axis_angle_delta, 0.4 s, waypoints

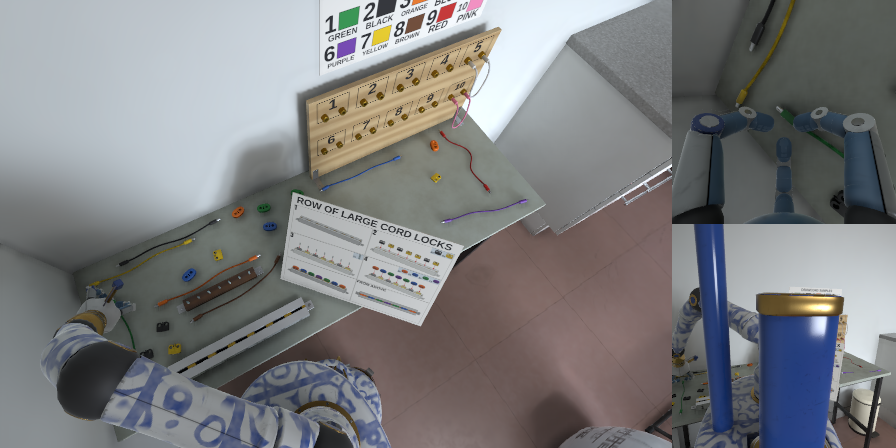R 522 454 32, 50 14 -85, -82 -25 -52, 25, tips 0 -21 132, 18 10 133, -17 10 133. Base. Camera 169 -30 1016, 38 -16 -91, -30 -95 4

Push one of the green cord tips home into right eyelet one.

position: 0.8 0.4 -2.2; rotation: 0.30 -0.94 -0.19 2.2; gripper: 2.5; index: 0.0 0.0 0.0; middle: 0.0 0.0 0.0
base: 0.0 0.0 0.0
